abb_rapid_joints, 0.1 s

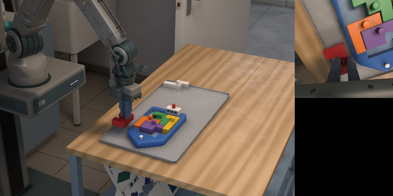R joints 15 30 11 112 -8 39 -74, 527 -53 64, 0 0 -100, 97 -26 0, 12. Torso joints 497. Base. Camera 1289 -1291 885, -43 78 -46, 88 48 0
MoveAbsJ [15.1,30.2,10.6,111.6,-8.1,38.7,-74.5], vmax, fine, tool0;
g_MoveTo 12.5;
Set_torso [496.9];
Set_base [0.0,0.0,0.0];

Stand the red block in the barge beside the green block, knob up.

MoveAbsJ [14.3,27.6,10.2,110.1,-6.9,43.1,-71.1], vmax, fine, tool0;
g_MoveTo 0.5;
Set_base [-0.2,0.0,0.0];
